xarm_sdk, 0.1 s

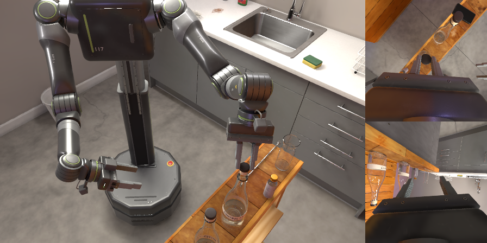R 617 91 112, -13 88 -46, -95 -25 -20, 70. L 714 405 298, 41 -6 -91, -13 -99 0, 25. Camera 1189 223 937, -71 3 -71, 3 100 0
right.set_servo_cartesian([617.0, 90.6, 112.1, -156.9, 59.8, -55.1])
right.set_gripper_position(543)
left.set_servo_cartesian([714.3, 404.8, 298.1, 179.8, -24.5, -7.5])
left.set_gripper_position(196)

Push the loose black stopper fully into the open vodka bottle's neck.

left.set_servo_cartesian([714.1, 405.9, 290.6, 179.8, -24.5, -7.5])
left.set_gripper_position(0)
